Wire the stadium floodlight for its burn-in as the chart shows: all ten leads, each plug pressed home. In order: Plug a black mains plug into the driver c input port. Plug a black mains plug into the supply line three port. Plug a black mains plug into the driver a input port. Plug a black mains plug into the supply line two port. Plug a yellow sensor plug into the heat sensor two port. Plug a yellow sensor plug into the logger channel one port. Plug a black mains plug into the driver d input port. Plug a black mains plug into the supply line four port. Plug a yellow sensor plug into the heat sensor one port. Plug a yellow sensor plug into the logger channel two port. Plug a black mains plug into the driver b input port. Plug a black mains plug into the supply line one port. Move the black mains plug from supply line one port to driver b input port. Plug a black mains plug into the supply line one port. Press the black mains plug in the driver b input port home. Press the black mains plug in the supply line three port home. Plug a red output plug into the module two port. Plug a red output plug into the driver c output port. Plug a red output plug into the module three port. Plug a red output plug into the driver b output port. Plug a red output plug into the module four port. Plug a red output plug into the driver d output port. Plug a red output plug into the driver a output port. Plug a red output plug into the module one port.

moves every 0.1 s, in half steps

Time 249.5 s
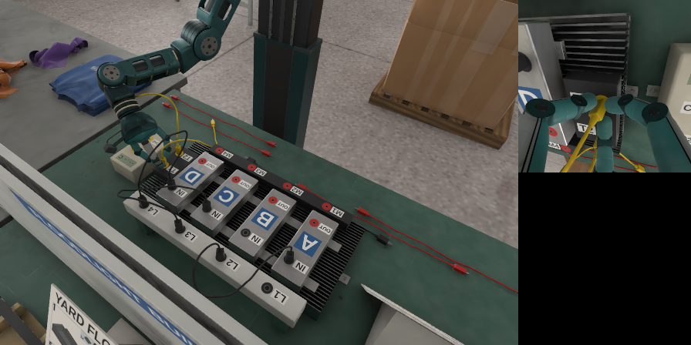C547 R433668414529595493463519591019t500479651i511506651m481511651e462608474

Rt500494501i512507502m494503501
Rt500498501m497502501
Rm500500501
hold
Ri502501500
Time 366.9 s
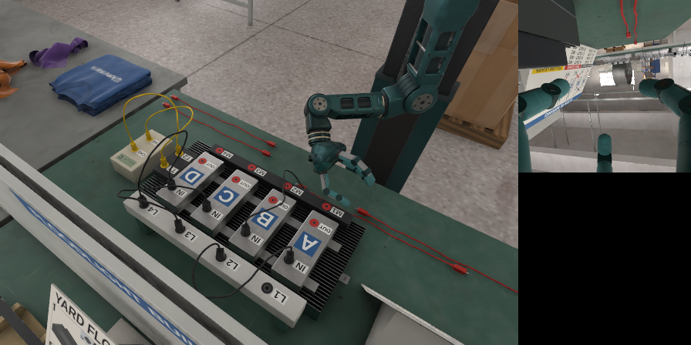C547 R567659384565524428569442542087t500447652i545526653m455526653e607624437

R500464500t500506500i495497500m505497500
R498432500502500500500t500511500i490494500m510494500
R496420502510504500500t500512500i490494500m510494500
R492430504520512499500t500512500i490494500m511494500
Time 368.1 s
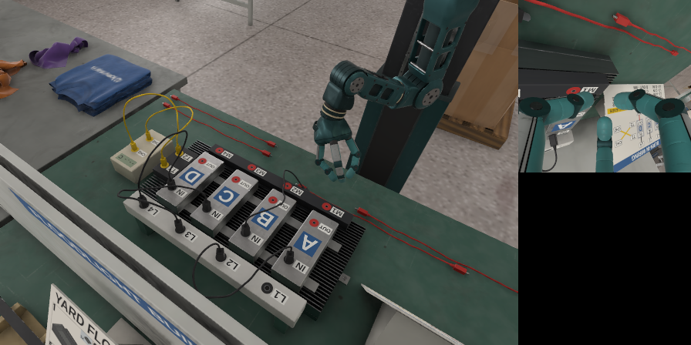C547 R555658392523578441565443450026t500477651i518510650m483510650e611623442

R477538535554552512500t500497502
R480538541551554518500
R480540547547552526500
R478546547543548532500
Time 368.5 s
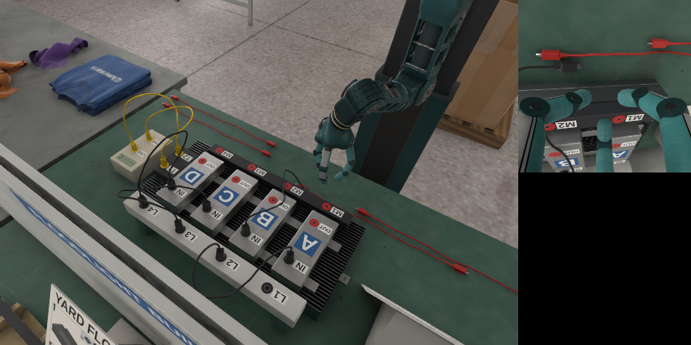C547 R550666401494595470544475414036t500474653i523513653m477513653e608623446

R473554535533536537500
R469558519523522537500
R474556507513510529500
R482546499505502518500
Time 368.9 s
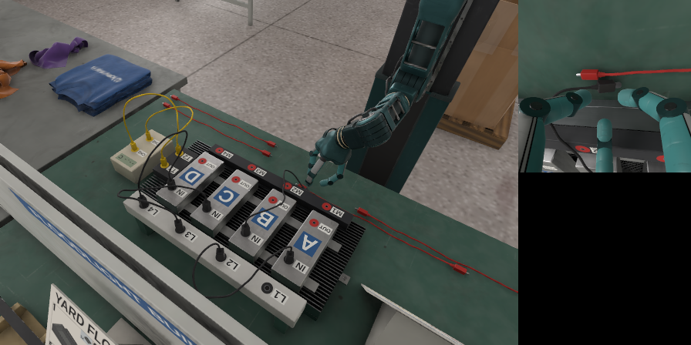C547 R543678406467594490530501405036t500474653i523513653m477513653e607623448

R492528498
R498510498
hold
hold
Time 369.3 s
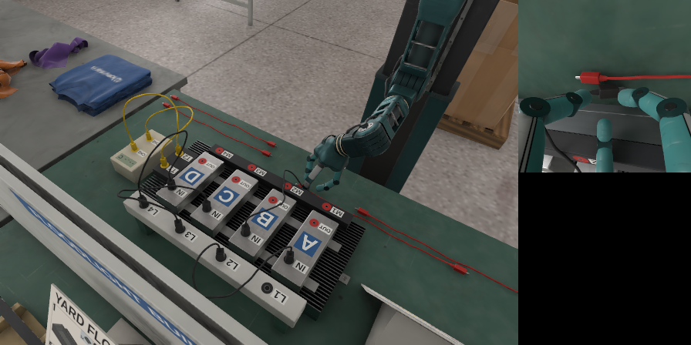C547 R542681406464593491530502405036t500474653i523513653m477513653e606623448

R498518500
R494536500
R494542500498502498500
R496538500
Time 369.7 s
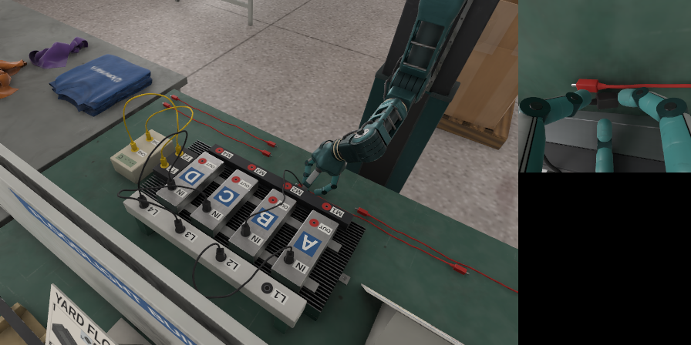C547 R541687406464593490530502405036t500474653i523513653m477513653e606624447

R498524500
Rt500502501i497498500m503498500
Rt500503501i495497500m505497500
hold
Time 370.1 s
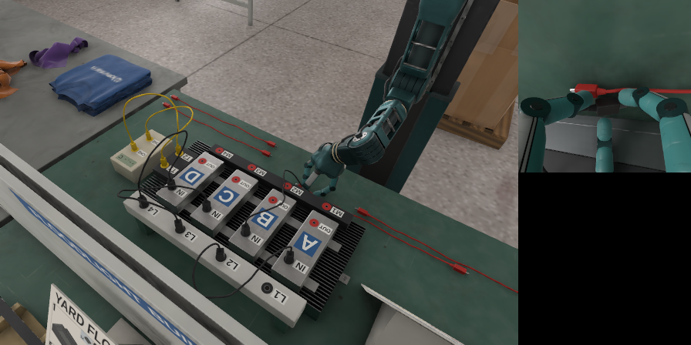C547 R541688406463593491529502404033t500476652i524514653m479512653e605624446

Rt500504501i493496499m505497500
Ri497498498m505497499
Rt500505500m505497500
Rt500506500i500500499m505497500
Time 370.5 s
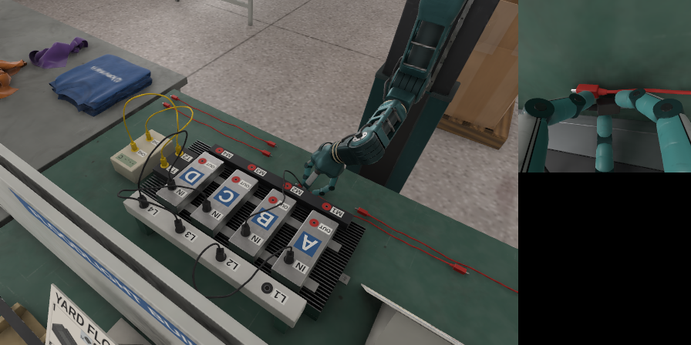C547 R541688406463593491529503404026t500477653i520512653m484509653e605624446

Rm500500499
Rt500505500m500500499
Rt500506500
hold
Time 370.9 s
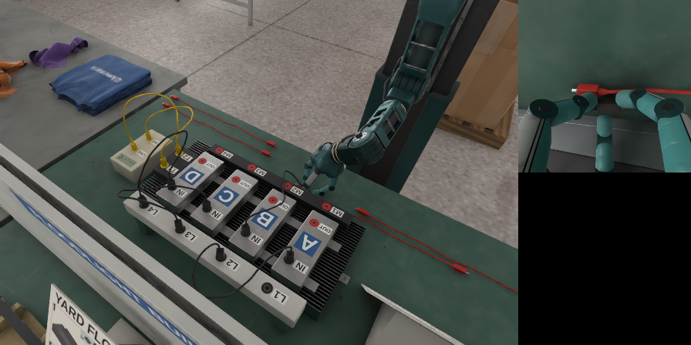C547 R541688406463593491529503404023t500482652i521512652m485509652e605624446

Rt500505500
Rt500502499i497499499m503498499
Rt500505497i492495497m509495496
Rt500509496i487492494m514492493
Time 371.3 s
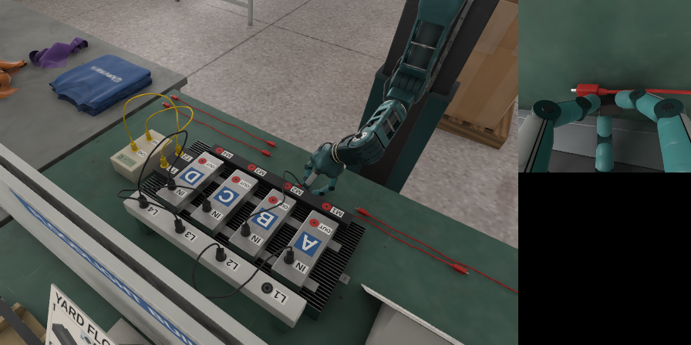C547 R541688406463593491529502404019t500485651i519511652m485509652e605624446

Rt500509496i487493494m515491492
R502508498
R502492498
R500476498
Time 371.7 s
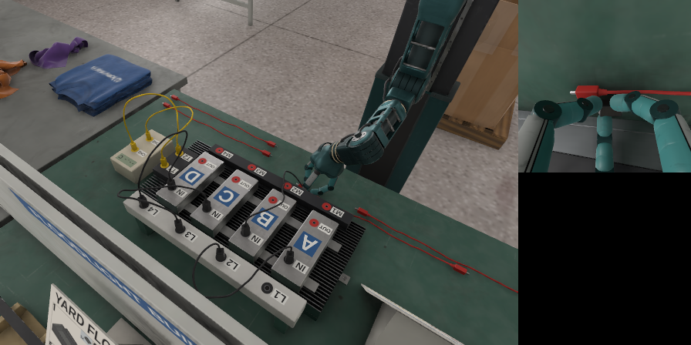C547 R541688406464593490529501404012t500489650i513508650m486508652e606624447

R498476498t500504498i495497497m512493494
R500488500t500503499i497498498m510494495
hold
hold
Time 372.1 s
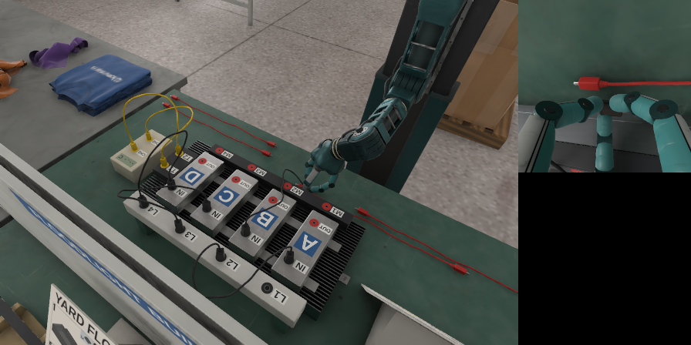C547 R541685406465593490529501404012t500489650i514508650m486508652e606624447

R494490512496518504500
R485478523490536508500
R479468533484552509500
R476464539482560511500
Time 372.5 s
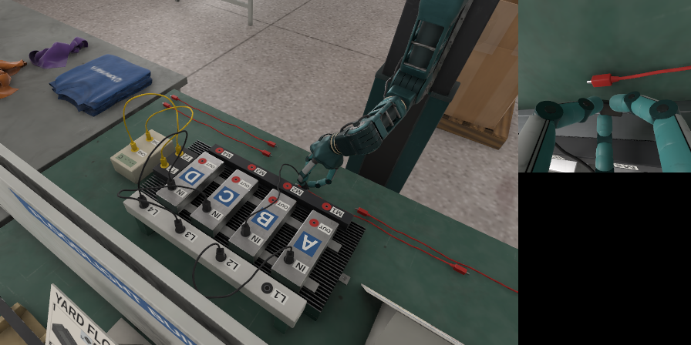C547 R538681410459591492508495400012t500489650i514508650m486508652e607624446

R475464537477564515500
R473468531473564519500t500505498i494497498m512493494
R471472523471562523500t500506497i493496497m513493493
R471474519471562523500i492496496m514492493
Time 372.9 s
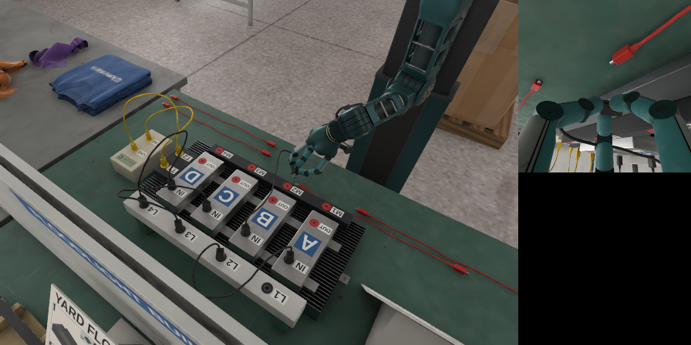C547 R532674417445584498465475410012t500489651i513508650m486508652e608624445

R469478515469560525500
R471484513467560527500t500505497i494496496m512493493
R474490511465558527500t500504498i495497497m511494495
R476492511465558525500t500503499i497498498m509495496
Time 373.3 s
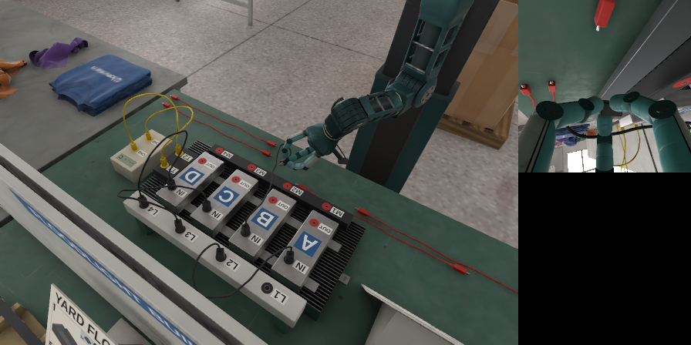C547 R526670419432573506439448440012t500489650i513508650m486508652e608624444

R482496511465560523500
R485500513465562521500t500503498i496498497m510494495
R491504518465562519500t500506498i493496497m513492494
R495506520467562517500t500507497i492495496m514492493
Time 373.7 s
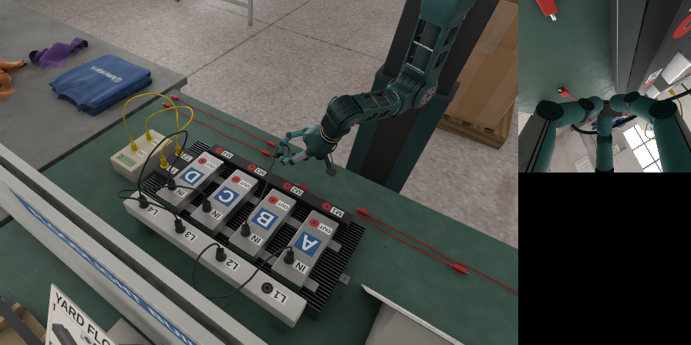C547 R522669422427566518432430479012t500489651i514508650m486508652e608624443

R503510522467564513500m515491492
R507512524468564511500t500508496i491495495
R511512526470566509500
R515514527472566505500t500506497i493496496m513492493
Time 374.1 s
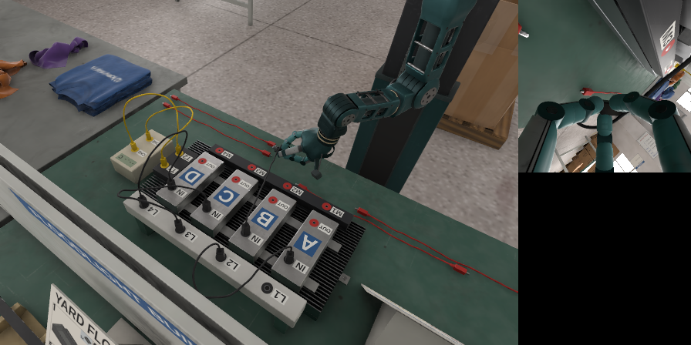C547 R523672428435566538442425532011t500489651i513508651m486508652e609624442

R519514527472566503500t500505497i494497497m512493494
R521514527472568503500t500506497i493496496m513492493
R525514525474570501500t500507496i491495495m515492492
R529514527474570499500t500508496m515491492
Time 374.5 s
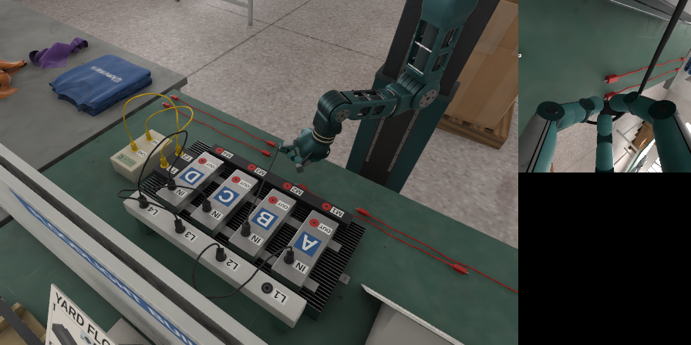C547 R527675432455574550468434568011t500489651i513508651m486508652e609624441

R531516529474570497500
R533516531476572495500
R535516531476574493500i491495495
R537516531476576493500
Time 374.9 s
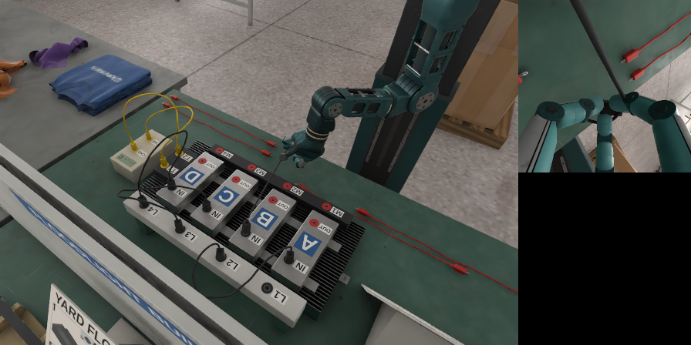C547 R532677432481584551504449586011t500489651i513508651m487508652e607624439

R539518532476576491500
R539518532476576489500
R531514519476572489500
R534516513476570489500
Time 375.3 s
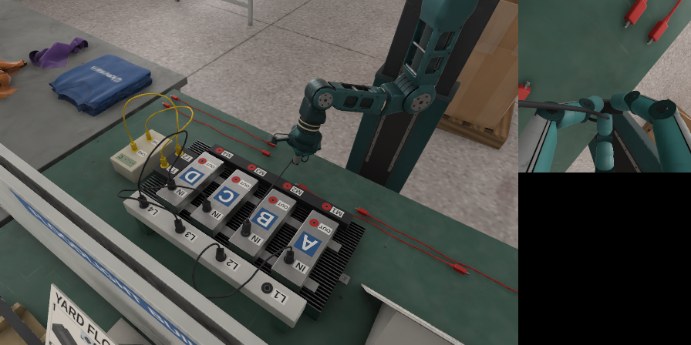C547 R537679434506592539542462583011t500489651i515509652m488507651e605624438

R534518513478570487500
R533518515480566487500
R529514521488544490500
R517506517492520498500
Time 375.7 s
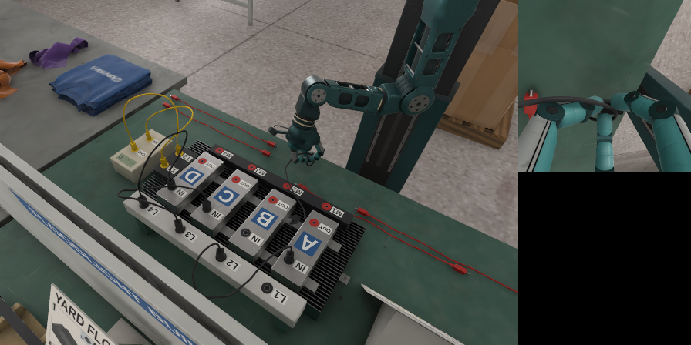C547 R543682434528594517573468560011t500489651i515508652m487507652e605624437

Rt500505498i493496496m510494495
R498500496
hold
Rm511494495
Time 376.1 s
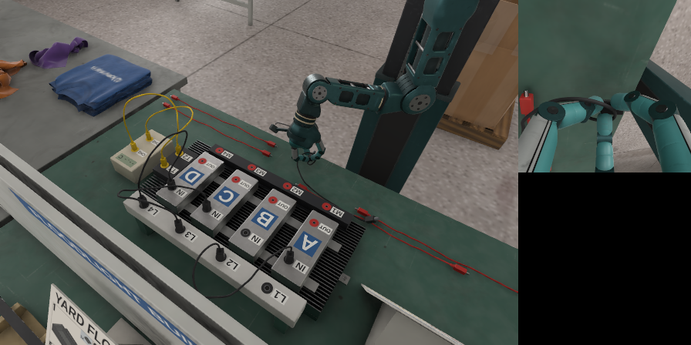C547 R543682434528595515575469559012t500490651i515509652m487507652e606624437

R500500500
R500500500
hold
hold
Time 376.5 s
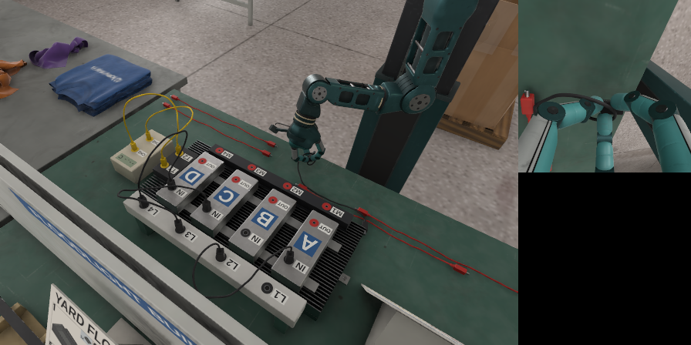C547 R543682434528595515575468559012t500490651i515509652m487507652e606624437

R506506496492526494500
R514512497484550489500
R516518497482554487500
R514522497486542489500
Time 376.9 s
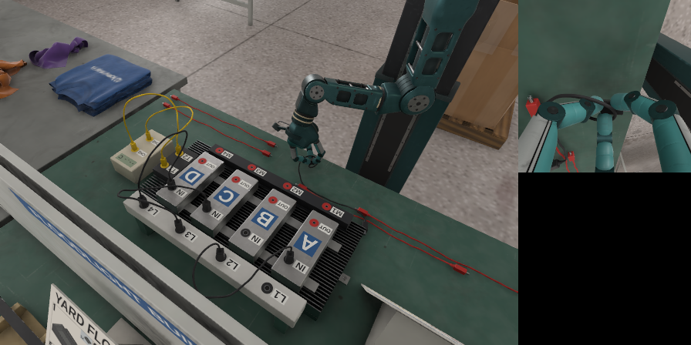C547 R545684433536593499586467540012t500490651i515508652m487507652e606624436

R508528498492524494500
R504532498498512498500
R502522498t500500499i496498498m506497497
Rt500491500i503502499m497502499
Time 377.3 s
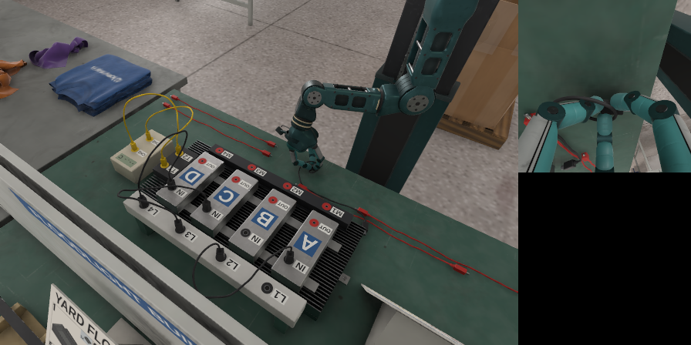C547 R546689432538592491589466530011t500490651i515508651m487508652e606624436

Rt500485501i508505501m491505500
Rt500484502i509505502m490506501
Ri507504501m490506501
Rt500493501i503502500m492504501
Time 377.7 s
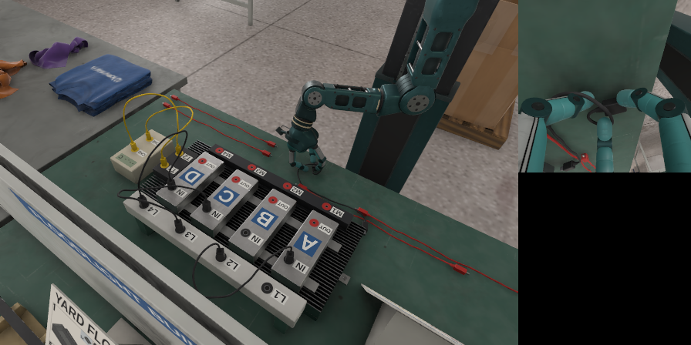C547 R547689432538592491589466530032t500477651i522513653m479512652e606624436

hold
R498498500t500494502
R496484500t500496501i499500500m499501500
R492470502t500503499i494496498m506496498
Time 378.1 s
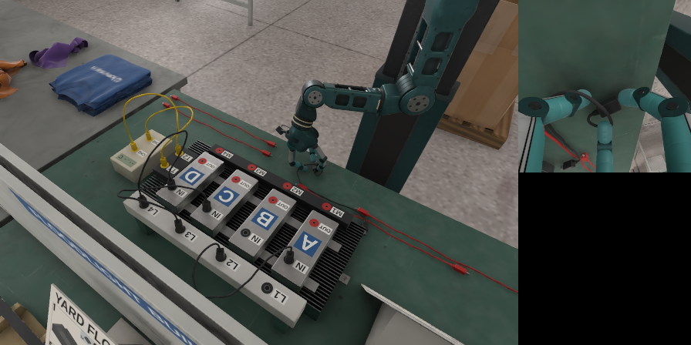C547 R546688432538592491589466530039t500473652i523514652m475514652e606624436

R492466502t500510497i489493496m512493496
R494470502t500508498i492495497m509495497
R496482502t500497502i504503502m497502502
hold
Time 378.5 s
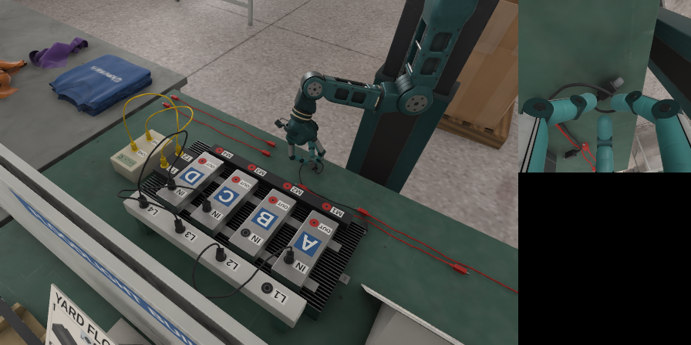C547 R545682433538592492589466531022t500480651i516509650m483510650e605624436

R500498500t500494502
hold
hold
R500498496500482502500t500502500i499500500m501499500
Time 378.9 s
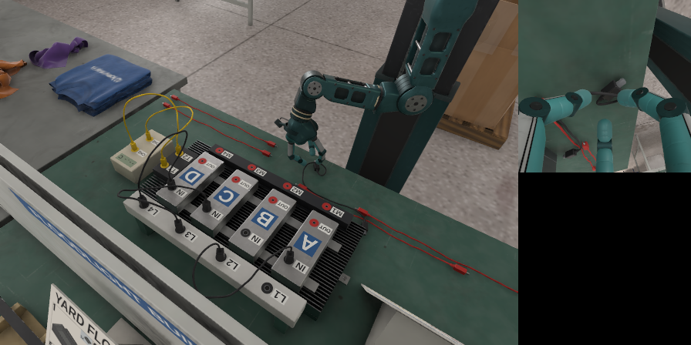C547 R545682433538592491589466530036t500474653i522513652m477513652e605624436

R500496494502462504500t500501500
R498494494504444506500t500505498i494497498m506497498
R498494496506434506500t500502500i498499500m502499500
R496496500508428506500t500502499i498499499m502499499
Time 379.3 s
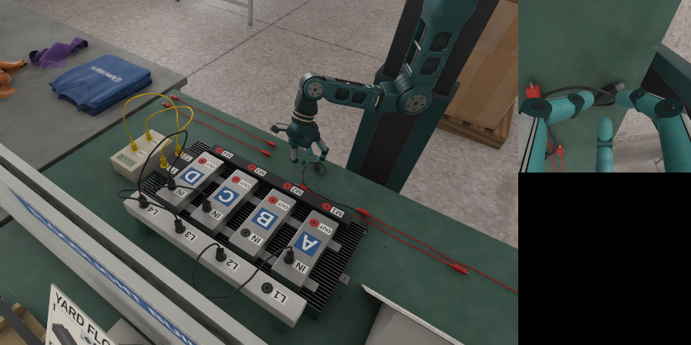C547 R545681432535594507574468559028t500478652i519511651m481511652e604624437

R496498502508428506500t500505499i494497498m506496498
R494498504508426504500t500501500i499500500m501499500
R492498506510426504500t500504499i495497498m505497498
R488500508510428506500t500498501i503502502m497502502
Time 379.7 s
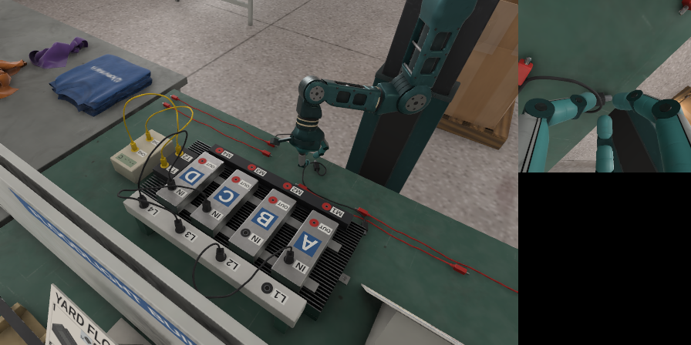C547 R543681433523594526541466585022t500480651i517510651m483510651e603624437

R486500507508428506500t500498501
R484500507508426504500i503502502
R482500505510426504500
R480500503510426504500
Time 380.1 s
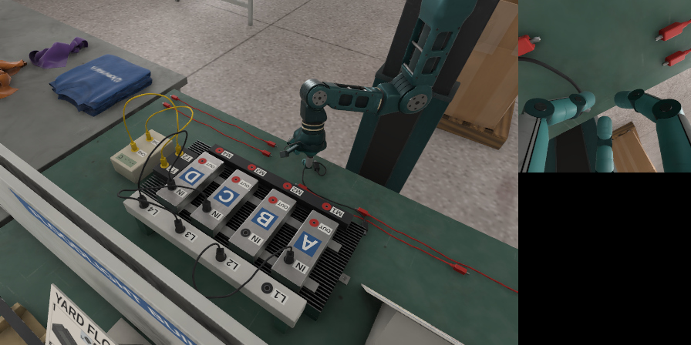C547 R539681435498592540488460591027t500478652i519511652m481511653e603624438

R478500503510426504500
R476498501508426504500
R476498497508428502500
R478498495508426502500
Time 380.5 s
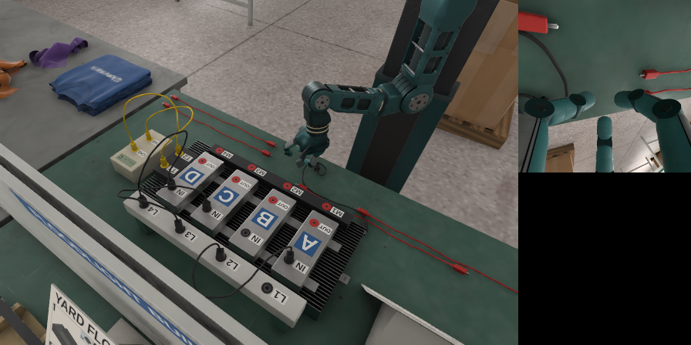C547 R534680435474589538446454570027t500478652i519511652m481511653e604624438

R478500493508426502500
R480500491508426502500
R482498489508426500500
R484498487510426498500
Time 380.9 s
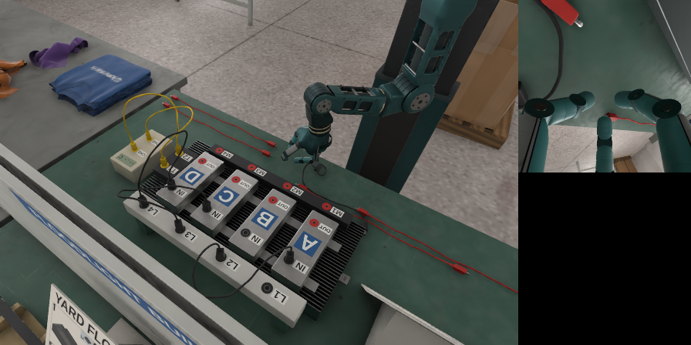C547 R529680433456587524419450530027t500478652i519511652m481511653e605624438

R487498485510426498500
R491500486510426496500
R497500486510426494500
R501500486510426492500
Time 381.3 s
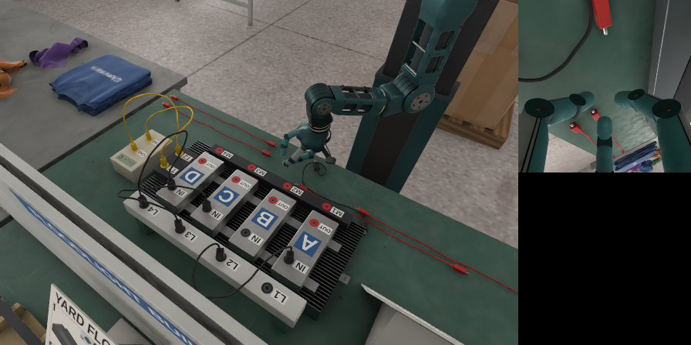C547 R527680430450587504414452481027t500478652i519511652m481511653e605624438

R505500486510428492500
R507502486512428490500
R510502488514428489500
R514502491515428487500
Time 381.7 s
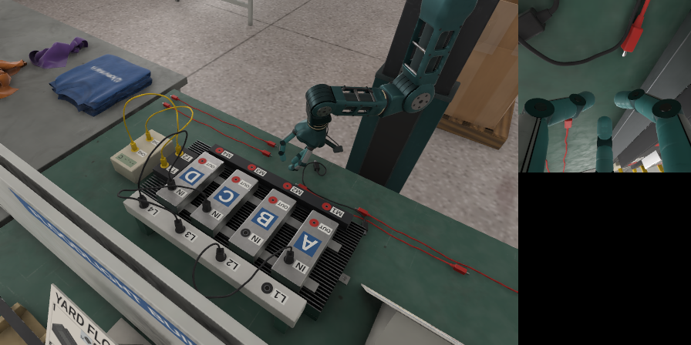C547 R529680427459590488433461437027t500478652i519511652m481511653e605624438

R518502493515428487500
R520504495515430485500
R522504497515434483500
R514502499510458488500
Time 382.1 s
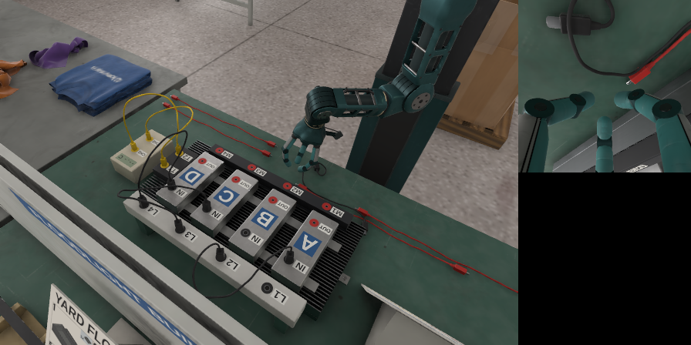C547 R533681425477595481470474408027t500478652i519511652m481511653e604624439

R506500498
hold
R500500500500500500500
hold
R500500500
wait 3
R502500502
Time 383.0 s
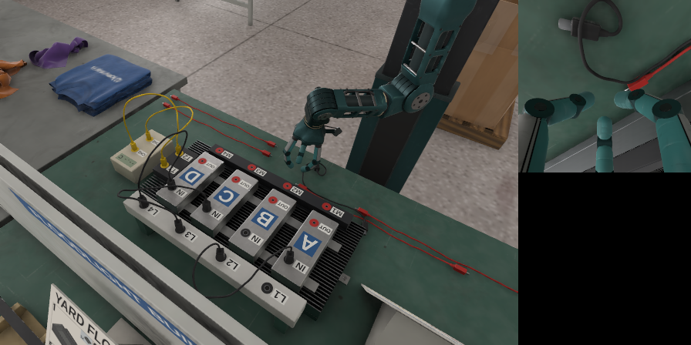C547 R534681425480596481476477406027t500478652i519511652m481511653e604624439

hold
hold
hold
R510500500508472492500
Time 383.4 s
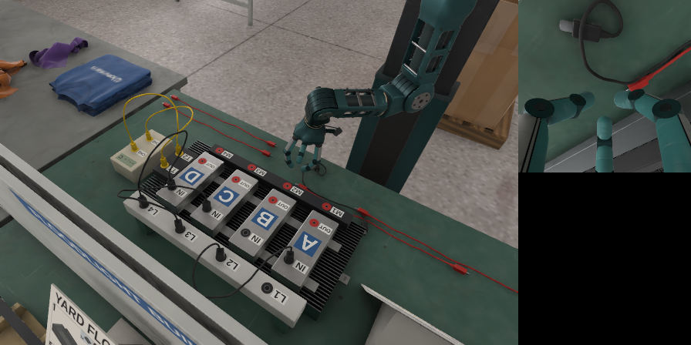C547 R534681426480596481476477406027t500478652i519511652m481511653e605624439

R520502501515444483500
R526502501519432479500
R526502501521432477500
R526502503521434475500
